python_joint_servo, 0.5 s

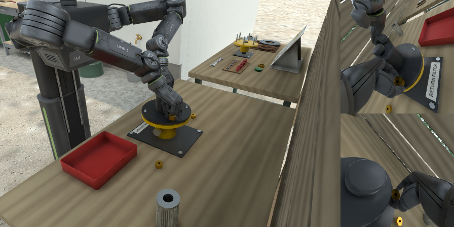R joints 110 24 -125 102 62 -48 83, 565 -53 138, 0 -1 -100, 98 20 0, 11, tips 13 23 104, 12 57 105, 5 36 57, -8 34 51, -17 33 47. L joints 108 40 -120 126 56 -46 65, 448 60 137, -2 2 -100, -80 60 3, 10, tips 11 -24 104, 13 -57 105, 6 -37 57, -8 -34 52, -17 -33 47. Torso joints 757. Base. Camera 906 -682 572, -42 75 -51, 86 51 4
right.servo_j([1.920, 0.421, -2.184, 1.778, 1.074, -0.839, 1.440])
right.gripper.move(0.011)
right.move_thumb(0.013, 0.023, 0.104)
right.move_index(0.012, 0.057, 0.105)
right.move_middle(0.005, 0.036, 0.057)
right.move_ring(-0.008, 0.034, 0.051)
right.move_little(-0.017, 0.033, 0.047)
left.servo_j([1.880, 0.700, -2.097, 2.198, 0.969, -0.805, 1.134])
left.gripper.move(0.010)
left.move_thumb(0.011, -0.024, 0.104)
left.move_index(0.013, -0.057, 0.105)
left.move_middle(0.006, -0.037, 0.057)
left.move_ring(-0.008, -0.034, 0.052)
left.move_little(-0.017, -0.033, 0.047)
torso.move(0.757)
base.move(0.000, 0.000, 0.000)

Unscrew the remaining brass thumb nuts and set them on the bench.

right.servo_j([1.703, 0.576, -1.923, 1.541, 1.888, -0.671, -0.322])
right.gripper.move(0.000)
right.move_thumb(0.014, 0.037, 0.100)
right.move_index(0.015, 0.041, 0.100)
right.move_middle(0.006, 0.036, 0.055)
right.move_ring(-0.008, 0.034, 0.048)
right.move_little(-0.017, 0.033, 0.044)
left.servo_j([1.904, 0.396, -2.081, 2.177, 1.033, -1.417, 2.178])
left.gripper.move(0.000)
left.move_thumb(0.014, -0.038, 0.099)
left.move_index(0.015, -0.041, 0.100)
left.move_middle(0.006, -0.037, 0.054)
left.move_ring(-0.008, -0.034, 0.048)
left.move_little(-0.018, -0.033, 0.044)
torso.move(0.756)
